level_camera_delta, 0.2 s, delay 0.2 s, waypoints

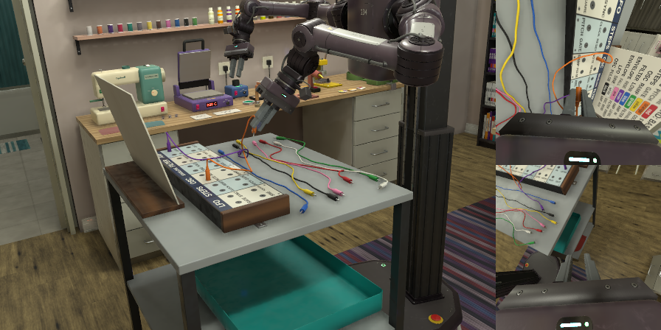R -67 284 1871, -21 83 -52, -84 11 53, 22. L 5 330 1251, -62 78 -6, -70 -59 -41, 10. Base. Camera 491, -2 33 94, 100 6 0

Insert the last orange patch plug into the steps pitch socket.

R500500500500500500500 L522498424545420522490
